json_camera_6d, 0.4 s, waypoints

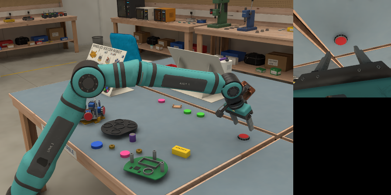R 419 118 1389, 41 73 54, -57 -26 78, 72. Base. Camera 670, -4 -94 -34
{"arm": {"position": [0.419, 0.118, 1.389], "rotation": [-0.717, 0.625, -0.308, -0.566, -0.265, 0.781], "gripper": 0.072}, "base": [0.000, 0.000, 0.000]}

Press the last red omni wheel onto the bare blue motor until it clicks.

{"arm": {"position": [0.421, 0.129, 1.396], "rotation": [-0.627, 0.753, -0.200, -0.567, -0.264, 0.780], "gripper": 0.072}, "base": [0.000, 0.000, 0.000]}
